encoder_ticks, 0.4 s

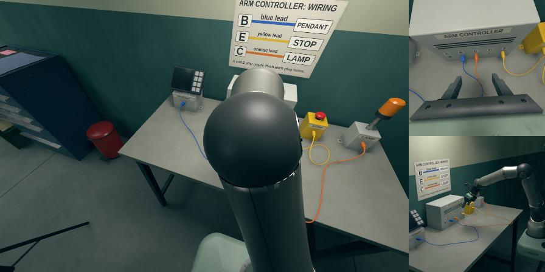R joints -72 27 -70 107 34 34 -10, 589 134 196, 53 -1 -85, -3 -100 0, 70. Torso joints 470. Base. Camera 7 176 630, 64 22 -74, 32 -95 0
1223,2357,1249,3265,2434,2437,1934,70,470,0,0,2048

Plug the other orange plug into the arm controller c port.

done
